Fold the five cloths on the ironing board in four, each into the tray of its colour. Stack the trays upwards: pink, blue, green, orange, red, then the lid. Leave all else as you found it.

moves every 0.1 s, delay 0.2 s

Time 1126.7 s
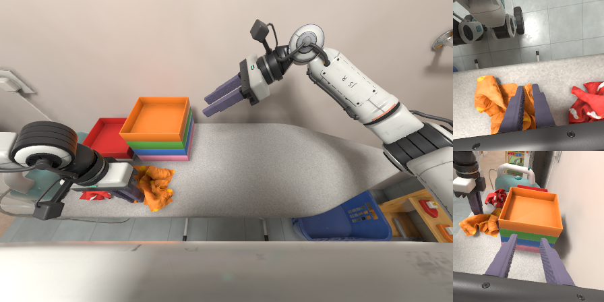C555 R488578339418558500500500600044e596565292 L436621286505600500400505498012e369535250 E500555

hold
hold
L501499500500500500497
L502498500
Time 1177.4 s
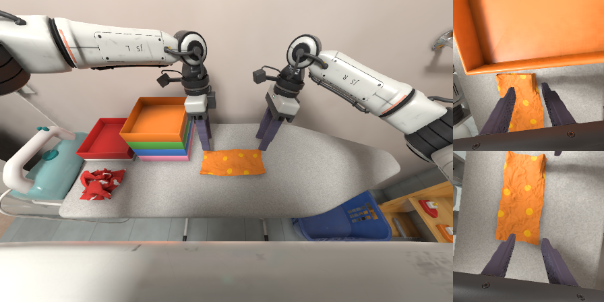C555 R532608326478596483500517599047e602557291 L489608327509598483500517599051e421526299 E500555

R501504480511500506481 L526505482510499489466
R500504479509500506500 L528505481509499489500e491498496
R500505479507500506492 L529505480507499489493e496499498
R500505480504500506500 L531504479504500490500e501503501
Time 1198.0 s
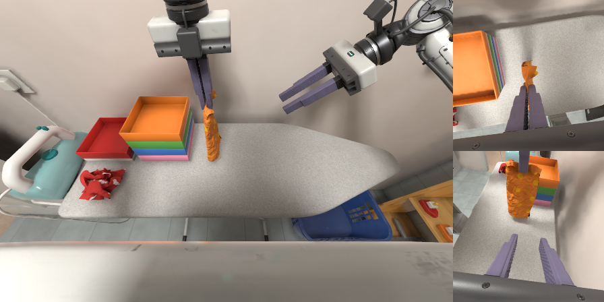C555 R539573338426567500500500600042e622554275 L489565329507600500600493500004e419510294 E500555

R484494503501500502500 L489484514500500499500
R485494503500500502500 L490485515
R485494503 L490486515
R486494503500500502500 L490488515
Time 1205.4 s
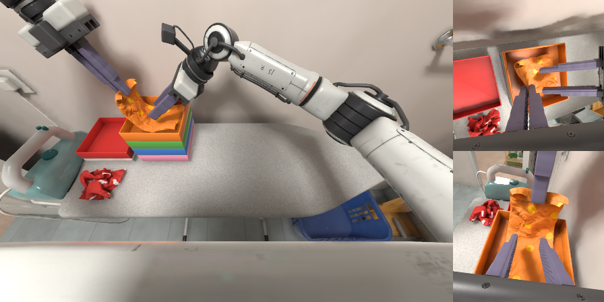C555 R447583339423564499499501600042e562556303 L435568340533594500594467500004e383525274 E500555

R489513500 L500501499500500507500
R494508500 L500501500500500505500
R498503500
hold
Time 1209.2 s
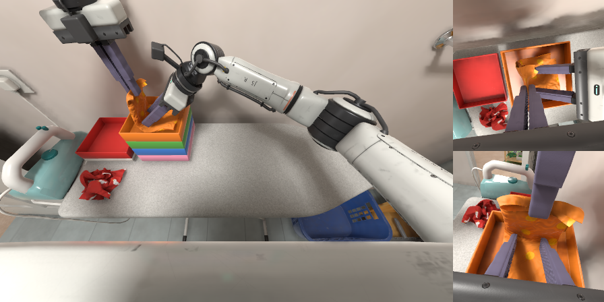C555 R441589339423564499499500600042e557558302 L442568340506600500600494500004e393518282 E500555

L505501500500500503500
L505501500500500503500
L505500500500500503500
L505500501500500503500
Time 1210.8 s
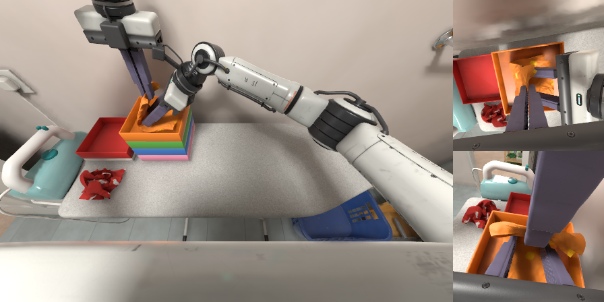C555 R441589339423564500500500600044e557558302 L450570340490599500599510500004e403514288 E500555

L504502500
L502501500500500501500
hold
hold
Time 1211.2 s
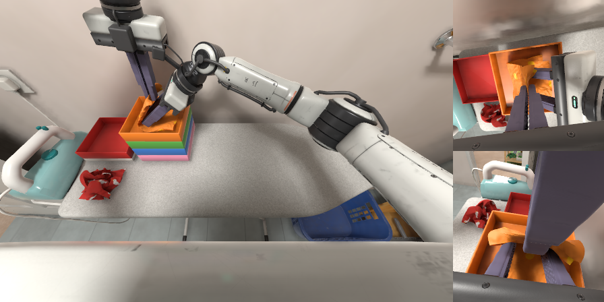C555 R441589339423564500500500600044e557558302 L451571340488599500599512500004e405514289 E500555

R503498500500500499500 L501500501
R506495500 L502501501
R508493500 L502502500500500501500
R509493500 L501503500
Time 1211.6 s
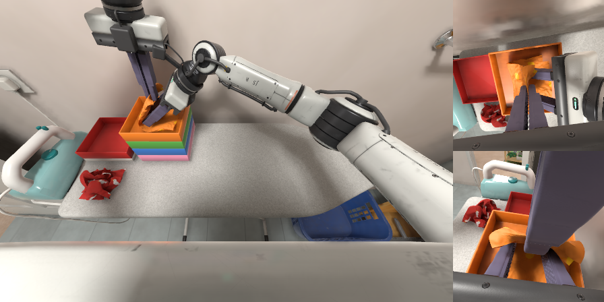C555 R443587339423564500500500600044e558558302 L452571340488599500599512500004e405514289 E500555

R510494500500500499500 L501504500500500502500
R512496500 L501504500
R512497500 L501505500
R513497500 L501506500
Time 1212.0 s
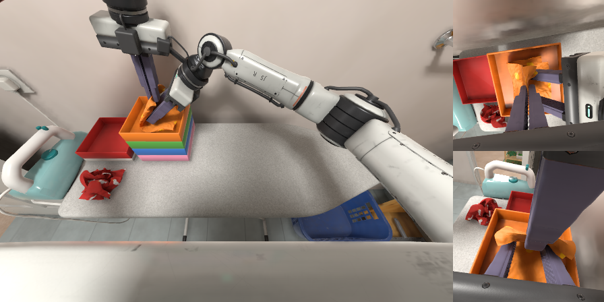C555 R447585339424565500500500600044e562556302 L452572340486599500599514500004e407515290 E500555

R513497500 L501507500500500501500
R514497500 L502507500
R514497500 L502508500501500502500
R514497500 L502508500
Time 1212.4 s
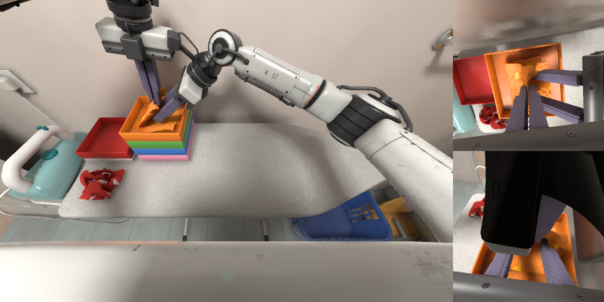C555 R454584339424565500500500600044e567557302 L453576340485599500599515500004e407516291 E500555

R514497499 L502509500500500502500
R514497500 L502510500
R514497500500500500500 L502509500500500502500
R514496500 L502508499
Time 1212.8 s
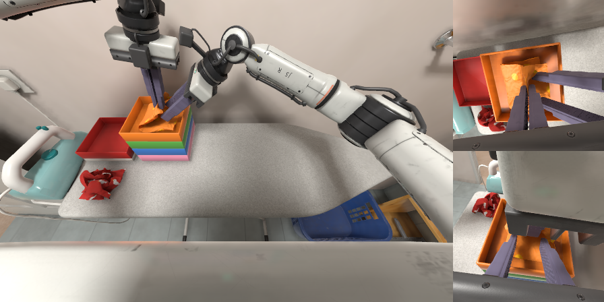C555 R459583339424565500500500600044e573557302 L454579340483598500598517501004e408517292 E500555

R513495500 L502507500
R512495500 L501506500
R512495500 L500506500
R512494500 L500506500
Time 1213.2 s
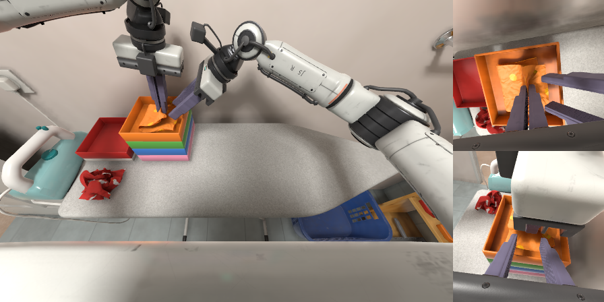C555 R466580339424565500500500600044e578556301 L455583340481598500598519501004e409518293 E500555

R512494500 L501505500
R511494500 L501504500
R510494500 L500503500
R510494500 L500503500
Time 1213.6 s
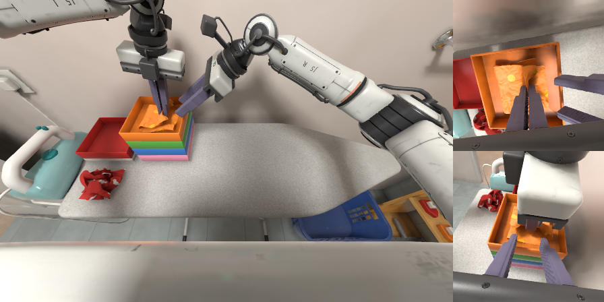C555 R471578339424565500500500600044e582555300 L455585340481598500598519501004e409519293 E500555

R509495500 L500503500
R508495500 L500502500
R505497500
hold
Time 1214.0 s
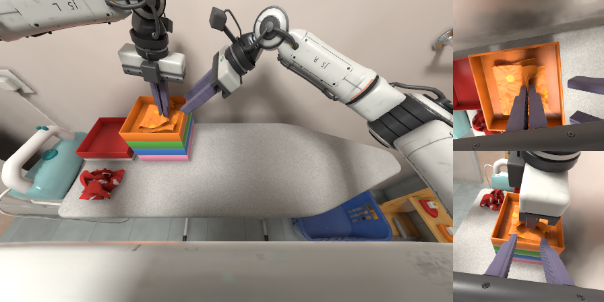C555 R474576339424565500500500600044e585555300 L455586340482598500598518501004e408520293 E500555

hold
L502501499499500501510
L504502499499500501517
L506501499
L506500500500500500527
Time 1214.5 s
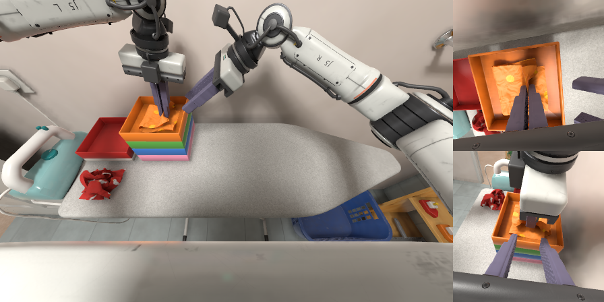C555 R475575339424565500500500600044e585554300 L456586340481598499598519500004e409520294 E500555

L506499500
L505499500500500500512
L503498500500500499500
L502497500
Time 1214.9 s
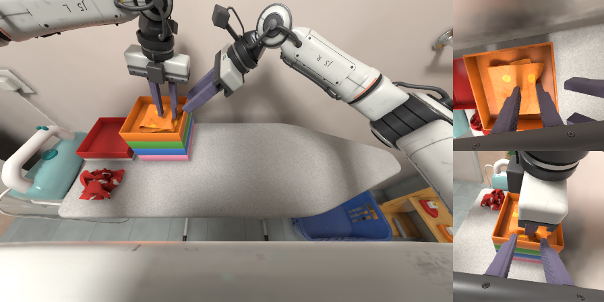C555 R475575339424565500500500600044e585554300 L458586340481598499598519500033e411520294 E500555

L501495500500500498500
L501493500500500498503
L500493500500500498500
L500493500
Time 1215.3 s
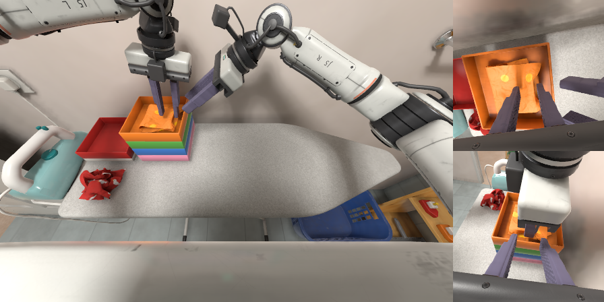C555 R474575339424565500500500600044e585554300 L459584340483599499599517500036e411519294 E500555

L500492500500500499500
L501492500
L500495500500500499500
hold
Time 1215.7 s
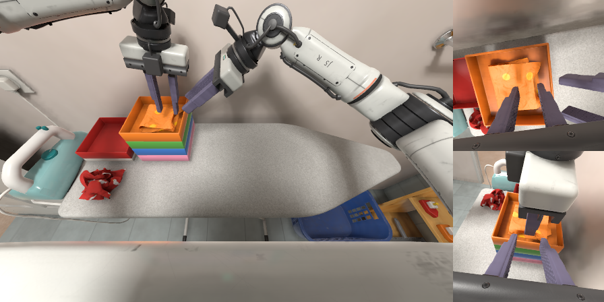C555 R474575339424565500500500600044e585554300 L459581340485599500599515500036e410518293 E500555

hold
hold
R502498499 L498499500500495499503
R505497499500500501500 L495498500500490499505
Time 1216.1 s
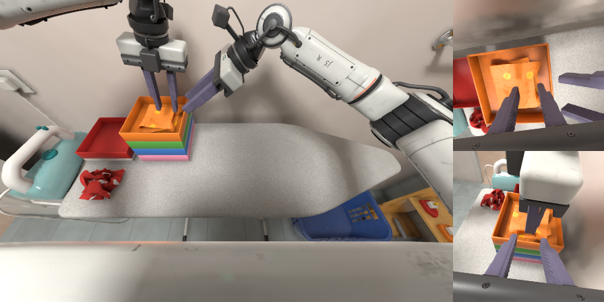C555 R474575339424565500500500600044e585555300 L459580340486599500599514500036e410518293 E500555

R506496499 L493497500501487498500
R507497500500500501500 L493497500501486498507
R506496499500500502500 L493498500501486498500e494496496
R506497499 L493498500500485498500
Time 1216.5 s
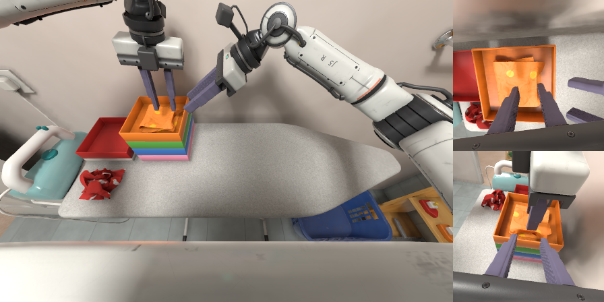C555 R476574339423564500500500600044e588555299 L457579340488599498598512516042e407518292 E500555

R506497499500500501500 L492498500500484498500
R506497499500500501500 L492498501501484498505
R505497500 L492499500501483498500
R505498500500500501500 L493499500501483498500
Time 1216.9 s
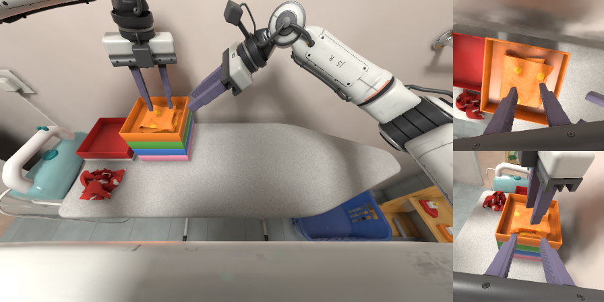C555 R480573338422562500500500600044e591555298 L453579340492600497591508541048e404518290 E500555

R504498500500500502500 L492500500501483499500
R504498500 L492501500501482499505
R503498500 L492501500502482499500
R502498500 L492501500502482499503
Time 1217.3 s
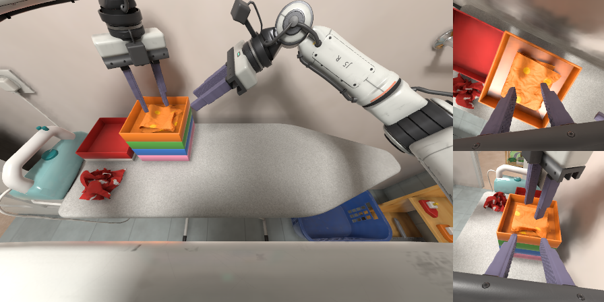C555 R481572338421561500500500600044e592556297 L450579340495600497579506561053e401518288 E500555

R503498500500500501500 L492501500501482499500
R503498500 L492502500501482499500
R503499500500500501500 L493502501501482499500
R503499500500500501500 L493502501502482499505
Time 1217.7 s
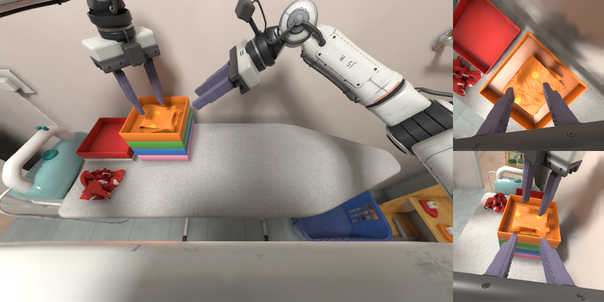C555 R483571338420560500500500600044e594556296 L447579340497600498559503580056e397519286 E500555

R503499500 L493502500502482499500e493498494
R503498500500500501500 L493503500501483499500e494497494
R504498500 L494505500500483499500
R505498500500499501500 L494506501500483500503
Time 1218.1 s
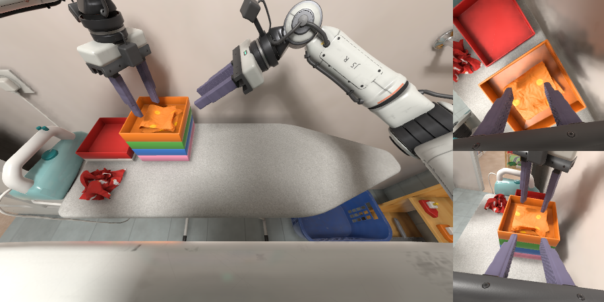C555 R484571339419559500500500600044e595557296 L443580340499600500535500594061e395518283 E500555

R505498500 L495509501500484500500
R505499500499500501500 L495511501500485500500
R504499500 L496512500500489500500
R504498500 L497512500500494500500
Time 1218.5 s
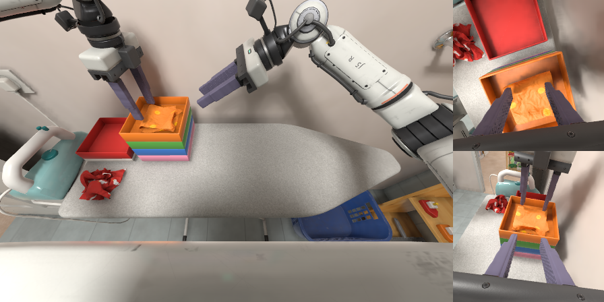C555 R486570339418558500499500600044e596557295 L441584340500600500508500600064e393520282 E500555

R504497500 L498513500500497500500
R503498500 L498513500
R502499500 L499508500
hold
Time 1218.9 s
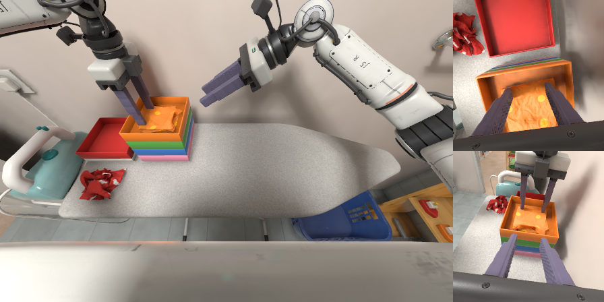C555 R488569339418558500500500600044e597557295 L440589340500600500501501600064e392522282 E500555

hold
hold
L499501500
L499503500
L500503500
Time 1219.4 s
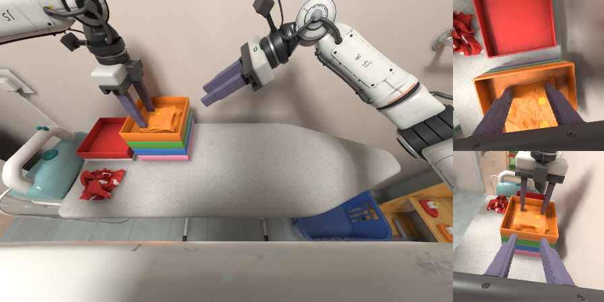C555 R488569339418558499500500600044e597557294 L439590340500600500501500600064e392522282 E500555

L500503500500500500500
hold
L500504499
hold
